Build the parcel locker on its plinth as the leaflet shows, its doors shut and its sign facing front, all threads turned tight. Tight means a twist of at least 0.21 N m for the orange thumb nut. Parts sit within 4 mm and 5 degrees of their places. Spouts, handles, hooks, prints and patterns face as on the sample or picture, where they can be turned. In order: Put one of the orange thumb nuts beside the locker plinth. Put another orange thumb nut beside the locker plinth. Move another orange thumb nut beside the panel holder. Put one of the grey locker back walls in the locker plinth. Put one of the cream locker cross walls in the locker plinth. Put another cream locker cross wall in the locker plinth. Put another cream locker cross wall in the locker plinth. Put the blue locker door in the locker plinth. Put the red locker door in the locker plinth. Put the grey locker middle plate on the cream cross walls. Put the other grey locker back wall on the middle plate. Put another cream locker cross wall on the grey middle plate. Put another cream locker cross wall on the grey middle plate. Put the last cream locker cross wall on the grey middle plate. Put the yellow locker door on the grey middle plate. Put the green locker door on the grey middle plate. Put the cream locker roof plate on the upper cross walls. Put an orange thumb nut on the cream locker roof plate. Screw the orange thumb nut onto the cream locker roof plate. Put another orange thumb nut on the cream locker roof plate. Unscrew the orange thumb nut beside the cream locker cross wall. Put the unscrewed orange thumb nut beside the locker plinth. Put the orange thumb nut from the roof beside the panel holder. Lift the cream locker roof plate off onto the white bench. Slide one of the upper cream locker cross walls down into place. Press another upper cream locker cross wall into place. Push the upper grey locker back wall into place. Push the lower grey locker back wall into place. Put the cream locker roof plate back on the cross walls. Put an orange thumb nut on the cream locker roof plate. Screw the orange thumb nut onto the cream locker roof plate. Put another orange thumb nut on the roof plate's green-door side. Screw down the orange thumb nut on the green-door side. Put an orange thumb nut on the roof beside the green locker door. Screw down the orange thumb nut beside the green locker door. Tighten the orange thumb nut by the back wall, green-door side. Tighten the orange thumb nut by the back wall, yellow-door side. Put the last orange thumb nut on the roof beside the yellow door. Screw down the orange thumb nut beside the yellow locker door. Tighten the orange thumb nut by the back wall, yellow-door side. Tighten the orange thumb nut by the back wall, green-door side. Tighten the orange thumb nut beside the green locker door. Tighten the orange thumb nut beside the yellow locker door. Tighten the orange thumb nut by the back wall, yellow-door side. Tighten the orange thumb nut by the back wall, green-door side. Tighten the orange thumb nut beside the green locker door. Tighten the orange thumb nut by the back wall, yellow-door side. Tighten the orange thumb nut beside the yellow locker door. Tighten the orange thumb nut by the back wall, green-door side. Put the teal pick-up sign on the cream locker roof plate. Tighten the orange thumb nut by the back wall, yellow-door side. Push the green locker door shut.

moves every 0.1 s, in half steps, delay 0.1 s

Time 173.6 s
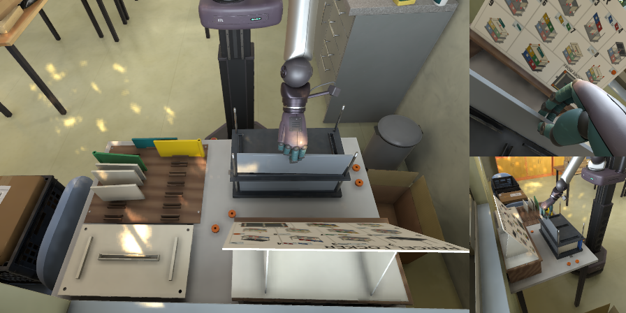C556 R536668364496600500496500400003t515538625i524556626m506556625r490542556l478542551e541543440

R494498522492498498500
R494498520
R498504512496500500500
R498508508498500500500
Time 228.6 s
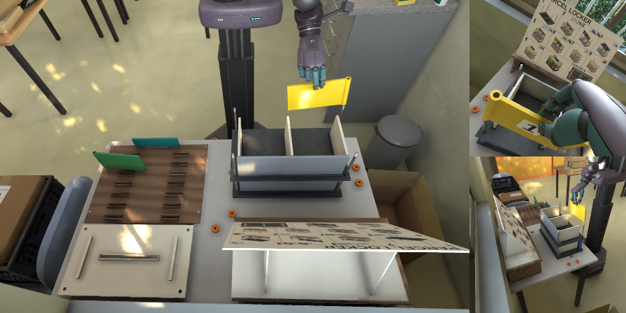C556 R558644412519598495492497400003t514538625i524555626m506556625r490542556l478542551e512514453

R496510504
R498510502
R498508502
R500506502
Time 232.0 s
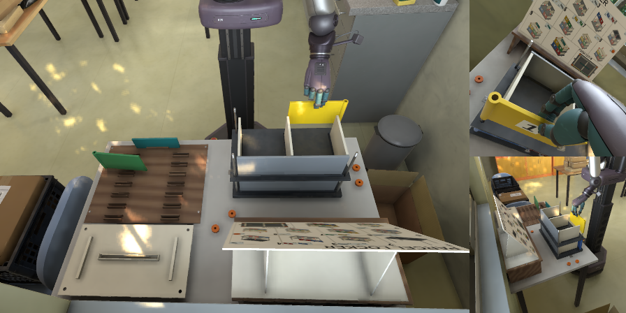C556 R561665411502600500487501401003t513537625i524554626m506556625r490543556l478542551e528530442

R498558504
hold
R496512502
hold
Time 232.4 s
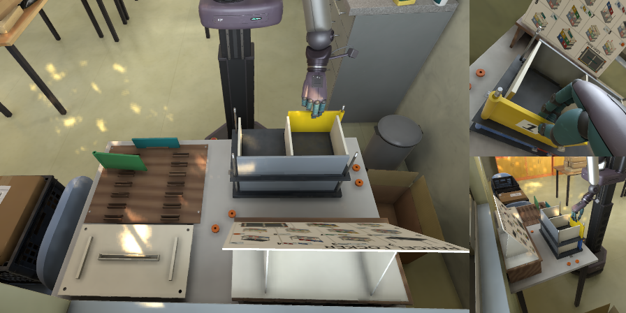C556 R561675412502600500487500401003t514537625i523554626m506556625r490543556l478542551e533540437

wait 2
Rt501508498i499496499m500496498
Rt501500500i500500501m500499500
Rt500498500i500502500m500502500
Rt500496500i500505500m500504500
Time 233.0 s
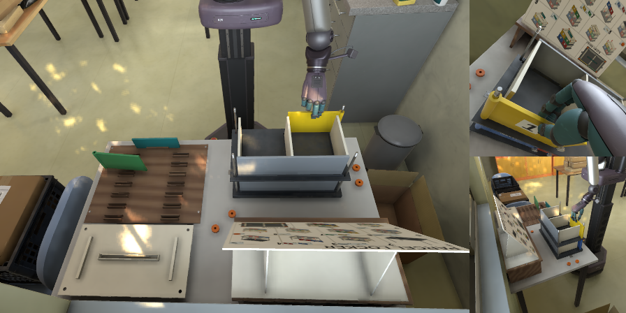C556 R561675411502600500487500401005t514536625i523555627m506556626r490543556l478542551e533540437

Rt500494499i500510500m500507499r500499502l500499501
Rt501496499i500506499m500505500r501497503l501497503
Rt501499499i500502499m500501500r500498506l500499504
Rr500499504l501499503
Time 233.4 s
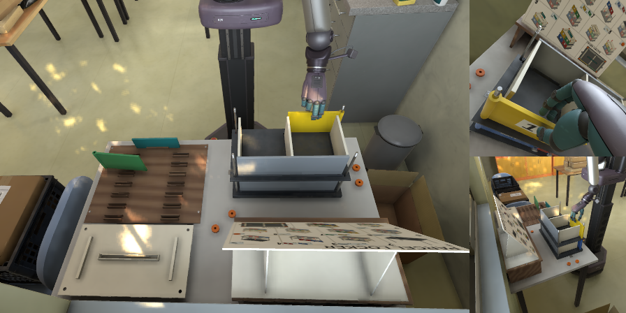C556 R561675412502600500487500401017t514531624i523562626m506563625r490541558l478540553e533540437

R498484502l501500506
R498460502r500500502
R482432502r500500502
R456412499r500500502
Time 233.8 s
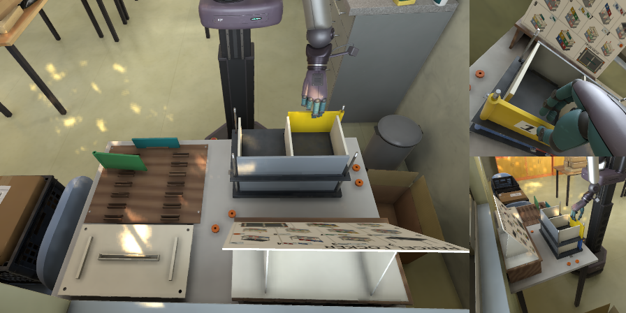C556 R561670411502600500487500401015t515532624i523562625m506561625r490540563l479539559e531535439

R420414496r500500502
R390432494r500500502
R372456494r500500502
R364474493t500501500
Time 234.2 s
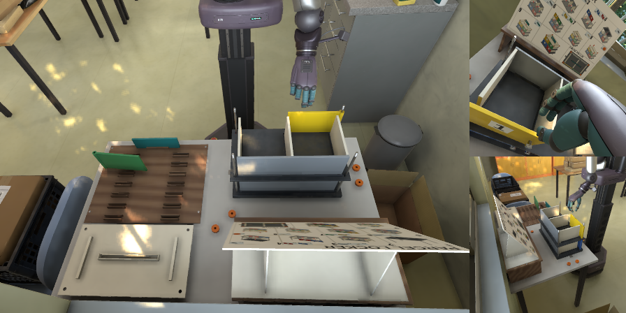C556 R545658410503600500487500401015t515532624i523562625m506561625r490540565l479539559e518522445

R360486493
R358494493
R358500493
R358504493500500502500
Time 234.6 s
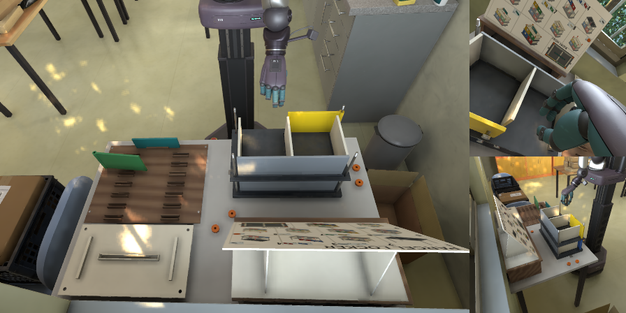C556 R522656409503600500487500401014t515533624i523562625m506561625r490540566l479539559e504519444

R358508493e394504486
R360510495e388508490
R358514495e382512494
R360514495e382514502
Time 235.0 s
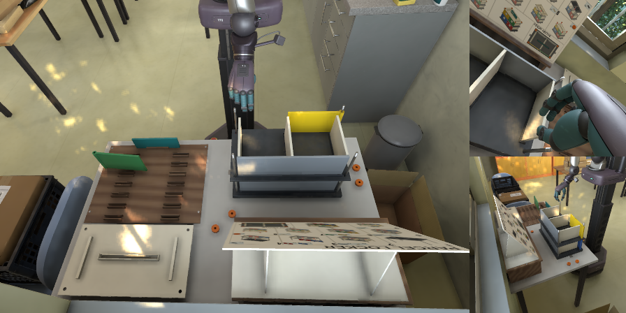C556 R499658407502600500487500401014t515533624i523562625m506561625r490540566l479539559e486520442

R360516493e382518508
R360518491e382520516
R360520491e384522524
R360522493500500502500e387526532
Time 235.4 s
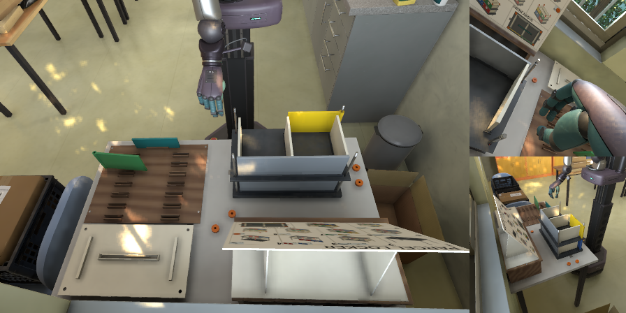C556 R475661405502600500487500401014t515533624i523562625m506561625r490540566l479539559e466523444

R360522493e389528538
R362522493
R364524493
R364524493
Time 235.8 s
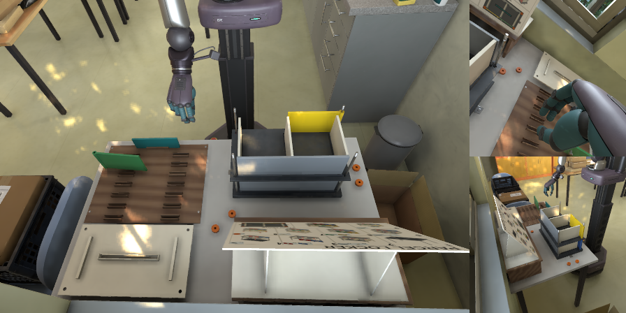C556 R452665404501600500487500401014t515533624i523562625m506561625r490540566l479539559e447528451

R366526493
R368526493
R370530493
R370530493
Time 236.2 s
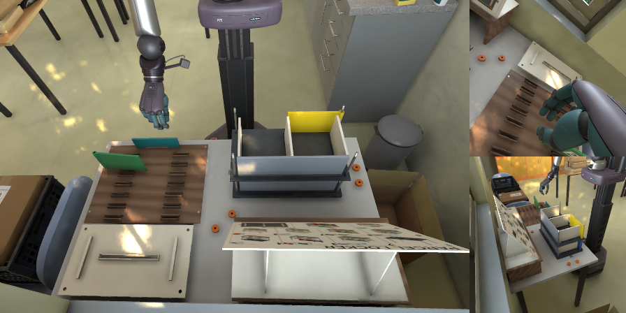C556 R432669402501600500487501401014t515533624i523562625m506561625r490540566l479539559e434534459

R372534494
R374536494
R378538494498502502500
R380540494
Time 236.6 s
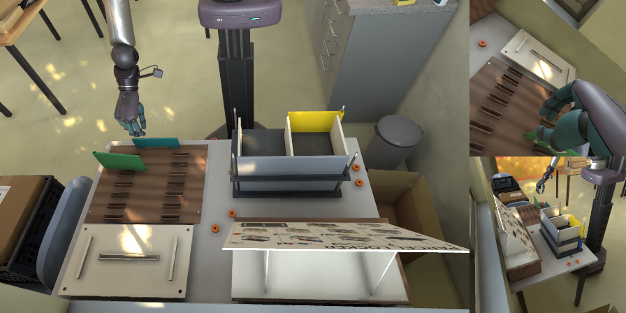C556 R408676401501600501487501401014t515533624i523562625m506561625r490540566l479539559e413553480

R384544496
R386550496
R394560496500500502500
R404570494
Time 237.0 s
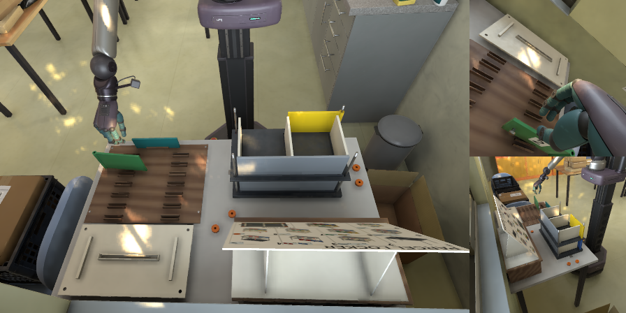C556 R388685400501600500486500401014t515533624i523562625m506561625r490540566l479539559e405579495

R424576497
R448578499
R472562501
R490538500
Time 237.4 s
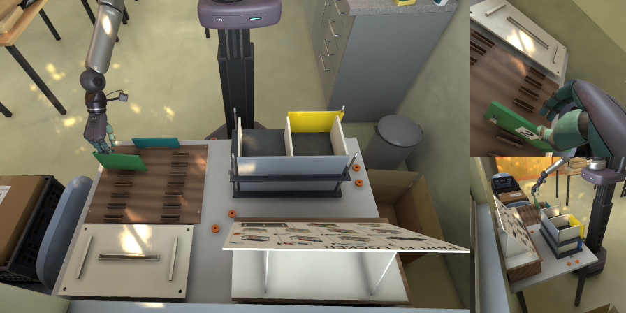C556 R378696399501600500487501401014t515533624i523562625m506561625r490540566l479539559e405594495

hold
hold
R502498502
hold
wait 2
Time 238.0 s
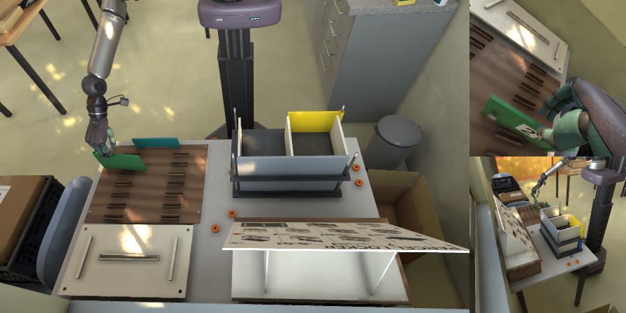C556 R377700399500600500487500401014t515533624i523562625m506561625r490540566l479539559e405599495

R504496500
R506496500
hold
hold
hold
